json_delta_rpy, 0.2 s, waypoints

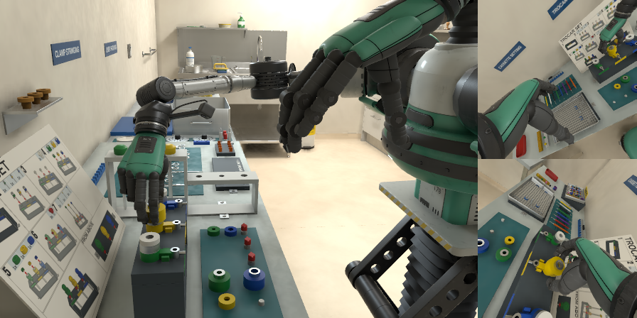R 553 -21 158, 0 0 -100, 17 99 -1, 48, tips 15 15 124, 24 78 125, 6 78 125, -10 40 66, -21 39 60. L 324 275 378, 0 0 -100, -100 0 0, 96, tips 15 12 123, 21 -106 124, 4 -106 125, -13 -107 122, -28 -104 102. Base. Camera 476 653 483, -11 -94 -32, -99 11 2

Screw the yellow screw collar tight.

{"right": {"position": {"x": -0.8, "y": 1.3, "z": -0.4}, "rotation": {"roll": 0.5, "pitch": 0.0, "yaw": 9.5}, "thumb": {"thumb_x": 0.0, "thumb_y": 0.7, "thumb_z": -0.1}, "index": {"index_x": 0.0, "index_y": -0.5, "index_z": 0.0}, "middle": {"middle_x": 0.0, "middle_y": 0.1, "middle_z": 0.0}, "ring": {"ring_x": 0.0, "ring_y": 0.0, "ring_z": 0.1}, "little": {"little_x": 0.5, "little_y": -0.1, "little_z": -0.4}}, "left": {"position": {"x": 0.1, "y": 0.6, "z": -0.1}}, "base": {"forward": 0.0, "left": 0.1, "turn_left": 0.0}}
